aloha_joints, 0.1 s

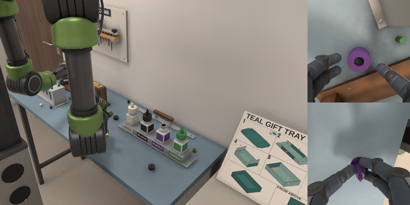R joints -57 -11 101 -31 -63 -128, 316 55 72, 0 0 -100, -98 -21 0, 6, tips 0 -13 145, 12 10 146, -12 11 146. L joints 25 -3 90 -26 -56 -136, 442 431 51, 0 -1 -100, 50 87 -1, 57, tips 0 38 145, 12 -36 147, -12 -36 147. Torso joints 816. Base. Camera -260 -781 804, 65 57 -50, 67 -74 3
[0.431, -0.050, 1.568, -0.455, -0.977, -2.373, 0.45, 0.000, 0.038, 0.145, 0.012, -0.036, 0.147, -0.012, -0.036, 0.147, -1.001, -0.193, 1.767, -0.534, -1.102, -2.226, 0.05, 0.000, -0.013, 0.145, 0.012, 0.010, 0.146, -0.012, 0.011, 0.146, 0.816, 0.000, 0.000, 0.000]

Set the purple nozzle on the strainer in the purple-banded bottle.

[0.432, -0.048, 1.558, -0.464, -0.967, -2.364, 0.45, 0.000, 0.037, 0.145, 0.012, -0.036, 0.147, -0.012, -0.036, 0.147, -0.811, -0.225, 1.868, -0.487, -1.132, -2.326, 0.00, 0.000, -0.008, 0.143, 0.012, 0.006, 0.145, -0.012, 0.006, 0.145, 0.816, 0.000, 0.000, 0.000]
